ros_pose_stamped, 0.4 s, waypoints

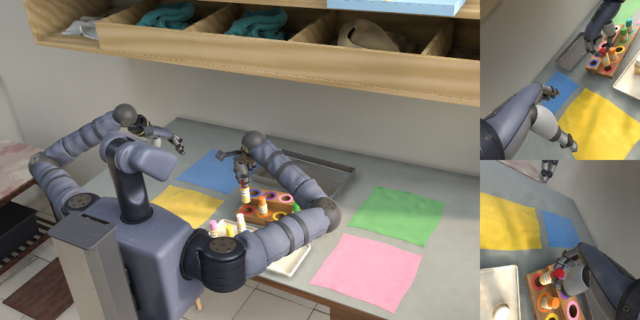R 546 17 145, 0 0 -100, 64 77 -1, 14, tips 15 31 124, 24 60 125, 5 61 125, -10 43 56, -22 42 51. L 471 260 222, 0 0 -100, -94 34 0, 96, tips 15 12 123, 21 -106 124, 4 -106 125, -13 -107 122, -28 -104 102. Base. Camera -686 -818 1128, 71 48 -52, 51 -85 -10
right_pose: {position: {x: 0.5464, y: 0.0165, z: 0.1453}, orientation: {x: -0.342, y: -0.940, z: 0.003, w: 0.001}}
right_gripper: {position: 0.0144}
right_thumb: {thumb_x: 0.0154, thumb_y: 0.0312, thumb_z: 0.1238}
right_index: {index_x: 0.0238, index_y: 0.0602, index_z: 0.1251}
right_middle: {middle_x: 0.0054, middle_y: 0.0609, middle_z: 0.1253}
right_ring: {ring_x: -0.0104, ring_y: 0.0431, ring_z: 0.0556}
right_little: {little_x: -0.0220, little_y: 0.0419, little_z: 0.0506}
left_pose: {position: {x: 0.4705, y: 0.2603, z: 0.2223}, orientation: {x: 0.573, y: -0.819, z: 0.001, w: 0.001}}
left_gripper: {position: 0.0960}
left_thumb: {thumb_x: 0.0151, thumb_y: 0.0120, thumb_z: 0.1231}
left_index: {index_x: 0.0211, index_y: -0.1057, index_z: 0.1242}
left_middle: {middle_x: 0.0040, middle_y: -0.1062, middle_z: 0.1253}
left_ring: {ring_x: -0.0125, ring_y: -0.1069, ring_z: 0.1216}
left_little: {little_x: -0.0281, little_y: -0.1044, little_z: 0.1022}
base: {forward: 0.0000, left: 0.0000, turn_left: 0.000}

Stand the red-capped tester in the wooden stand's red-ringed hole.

right_pose: {position: {x: 0.5457, y: 0.0155, z: 0.1127}, orientation: {x: -0.342, y: -0.940, z: 0.000, w: 0.000}}
right_gripper: {position: 0.0001}
right_thumb: {thumb_x: 0.0164, thumb_y: 0.0435, thumb_z: 0.1200}
right_index: {index_x: 0.0226, index_y: 0.0553, index_z: 0.1236}
right_middle: {middle_x: 0.0054, middle_y: 0.0540, middle_z: 0.1226}
right_ring: {ring_x: -0.0107, ring_y: 0.0434, ring_z: 0.0555}
right_little: {little_x: -0.0216, little_y: 0.0419, little_z: 0.0505}
left_pose: {position: {x: 0.4700, y: 0.2600, z: 0.2221}, orientation: {x: 0.579, y: -0.815, z: -0.001, w: 0.002}}
